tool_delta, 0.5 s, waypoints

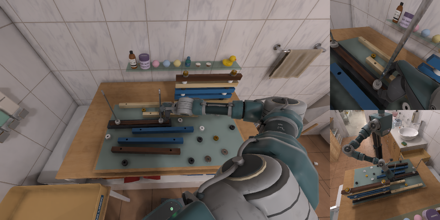R -12 593 449, -29 95 -8, -32 -2 95, 38, tips 14 20 124, 24 73 126, 6 74 125, -10 40 65, -21 39 60. Base. Head -32 50. Camera 1519, 0 76 65, 100 0 0

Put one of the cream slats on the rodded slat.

R528559438507490460501t500501500i500501500m500500500r500500500l500500500 B500499500
